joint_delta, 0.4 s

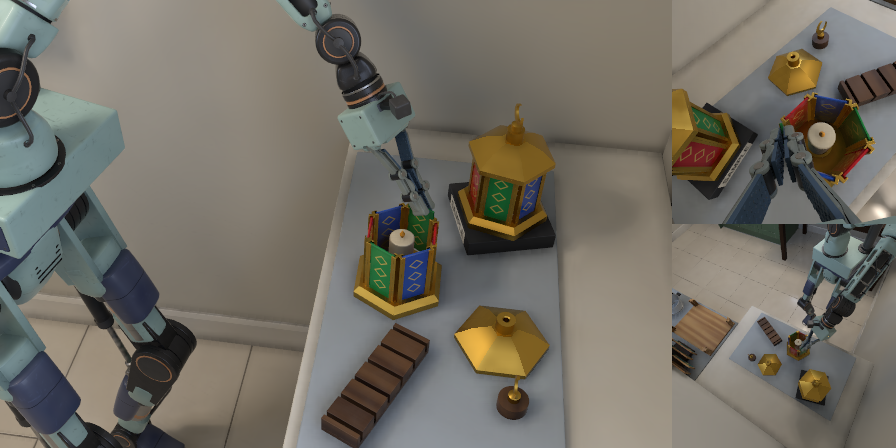R joints -72 51 -46 105 15 14 47, 571 257 156, 57 -15 -81, -26 -97 0, 3. Torso joints 400. Base. Camera 836 -681 1073, -28 65 -71, 92 40 0

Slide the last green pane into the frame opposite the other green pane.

R505519508496508489508497 B500500500
